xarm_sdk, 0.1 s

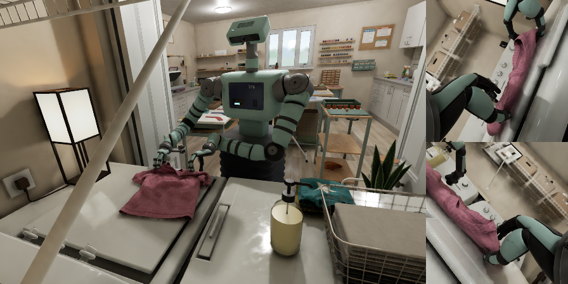R 478 -234 40, 64 26 -72, 63 35 69, 38, tips 12 15 104, 18 66 106, 3 65 106. L 413 -74 39, 64 26 -72, -77 16 -62, 39, tips 12 -14 105, 18 -65 105, 3 -65 105. Base. Camera 1015 464 470, -76 -55 -35, -57 82 -6
right.set_servo_cartesian([478.1, -233.8, 40.2, 136.2, 3.2, 115.8])
right.set_gripper_position(402)
right.move_thumb(12.4, 14.7, 104.4)
right.move_index(17.7, 65.7, 105.6)
right.move_middle(3.2, 65.2, 105.5)
left.set_servo_cartesian([413.0, -74.5, 39.5, -139.2, 17.6, -87.2])
left.set_gripper_position(409)
left.move_thumb(12.0, -14.0, 104.5)
left.move_index(17.5, -65.4, 105.1)
left.move_middle(3.2, -65.5, 105.4)
base.move(0.0, 0.0, 0.0)

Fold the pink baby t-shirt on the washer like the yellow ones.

right.set_servo_cartesian([476.7, -234.6, 39.3, 136.3, 3.2, 115.9])
right.set_gripper_position(468)
right.move_thumb(12.5, 8.3, 104.5)
right.move_index(17.9, 65.9, 105.4)
right.move_middle(3.1, 65.1, 105.6)
left.set_servo_cartesian([411.5, -75.4, 39.0, -139.2, 17.6, -87.2])
left.set_gripper_position(438)
left.move_thumb(13.0, -11.0, 104.6)
left.move_index(17.5, -65.9, 105.2)
left.move_middle(3.3, -66.1, 105.6)
